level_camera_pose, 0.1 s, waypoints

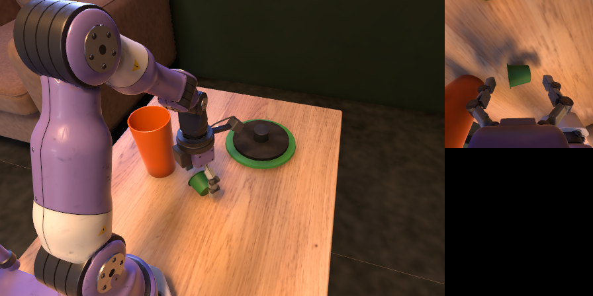R -60 497 399, 0 100 0, 60 0 -80, 82. Camera 529, -2 71 71, 100 3 0
R485624350500600500560500420082

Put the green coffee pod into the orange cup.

R485625350500600500560500420082
